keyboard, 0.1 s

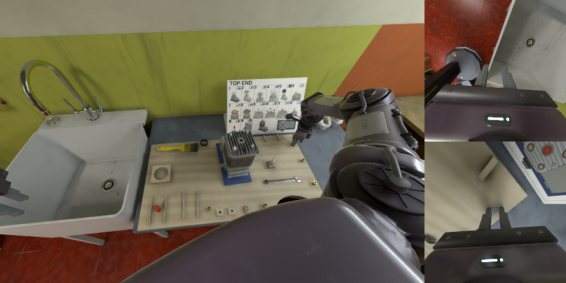R 446 690 527, 0 100 0, 57 0 82, 17. L -517 441 127, 0 100 0, -36 0 93, 30. Base. Head -28 52. Camera 1494, 0 79 61, 100 0 0

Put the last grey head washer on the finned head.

R> a1 r8 s1 x17 L> w1
